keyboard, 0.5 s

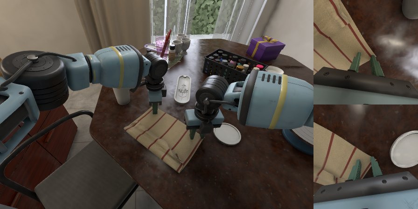R 149 458 299, 1 100 1, 100 -1 8, 28. L -9 458 436, 0 100 0, -7 0 100, 29. Base. Head 12 45. Camera 471, 0 71 71, 100 0 0

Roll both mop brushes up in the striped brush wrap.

R> a12 f1 s1 x21 L> d1 s12 x20
